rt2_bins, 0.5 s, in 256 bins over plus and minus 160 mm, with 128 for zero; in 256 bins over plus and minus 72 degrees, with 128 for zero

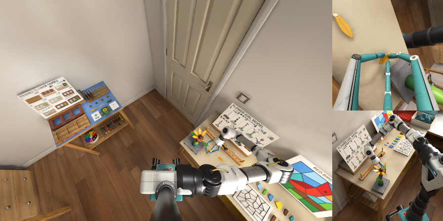R 230 -398 43, -42 39 -82, 28 92 29, 14, tips 0 -16 199, 6 3 196, -15 10 199. Base. Camera 49 -11 1156, 49 1 -87, 2 -100 -1

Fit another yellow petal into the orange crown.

0 149 97 177 138 95 182 255 128 128 128 128 128 128 128 128 128 128 128 128
